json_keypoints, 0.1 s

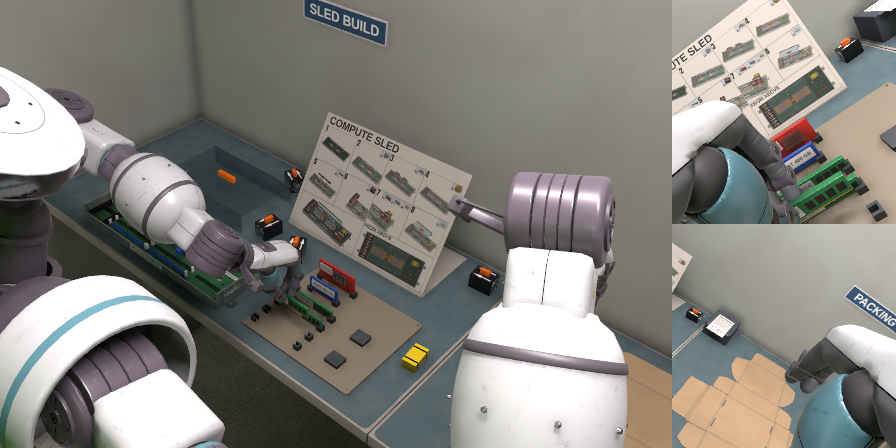R 429 -546 531, 0 0 -100, 100 0 0, 119, tips 21 -14 152, 30 130 154, 6 130 155. L 586 63 89, 18 1 -98, -98 0 -18, 0, tips 22 -47 153, 33 -68 154, 9 -68 154. Base. Camera -206 -756 1133, 60 52 -60, 67 -75 2
{"right": {"points": [429.7, -545.5, 650.9, 360.0, -545.7, 531.0, 499.0, -545.7, 530.8], "thumb": [21.3, -13.6, 151.9], "index": [29.9, 129.6, 153.6], "middle": [5.8, 130.3, 154.5]}, "left": {"points": [563.8, 61.9, 206.6, 575.9, 63.2, 86.8, 595.6, 63.2, 90.5], "thumb": [21.5, -47.4, 152.6], "index": [33.2, -67.6, 154.4], "middle": [9.4, -67.5, 154.4]}, "base": [0.0, 0.0, 0.000]}

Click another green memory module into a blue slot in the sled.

{"right": {"points": [429.4, -544.8, 651.0, 359.6, -545.1, 531.2, 498.6, -545.1, 530.9], "thumb": [21.2, -13.5, 151.9], "index": [30.0, 129.5, 153.6]}, "left": {"points": [573.7, 98.9, 212.4, 584.6, 99.8, 92.5, 604.3, 99.8, 95.9], "thumb": [25.4, -75.2, 140.5], "index": [30.5, -54.2, 148.9], "middle": [8.1, -54.1, 147.1]}}
